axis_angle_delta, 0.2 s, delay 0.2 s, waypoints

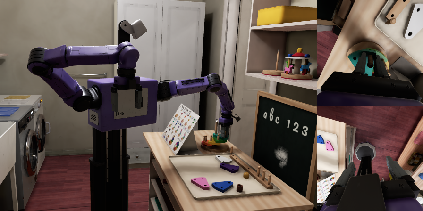R 386 -175 1259, 0 0 -100, 0 -100 0, 94. L 117 751 917, -2 -2 -100, 3 -100 2, 26. Base. Camera 1365 -740 1505, -79 58 -21, 59 81 3

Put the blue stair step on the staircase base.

right position: 0.0 -0.1 0.0
left position: 1.2 -1.5 5.7; rotation: 0.02 0.06 -1.00 8.7
base: 0.0 0.0 0.0
